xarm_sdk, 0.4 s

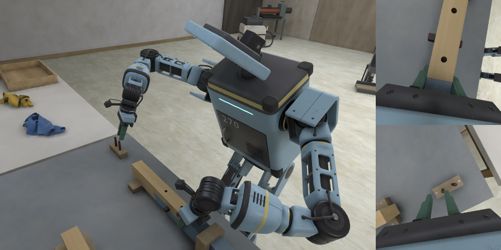R 474 -365 114, 30 -9 -95, -28 -96 0, 30. L 499 135 48, 0 -42 -91, -100 0 0, 44. Base. Camera 884 564 742, -57 -65 -50, -77 64 4
right.set_servo_cartesian([473.8, -365.1, 114.3, 179.9, -18.3, -16.3])
right.set_gripper_position(232)
left.set_servo_cartesian([499.4, 134.6, 48.3, -180.0, -24.9, -90.1])
left.set_gripper_position(340)
base.move(0.0, 0.0, 0.0)

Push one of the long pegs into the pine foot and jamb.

right.set_servo_cartesian([475.3, -382.0, 111.5, 179.4, -18.0, -16.9])
left.set_servo_cartesian([500.3, 134.4, 48.2, -179.9, -24.7, -90.3])
left.set_gripper_position(263)
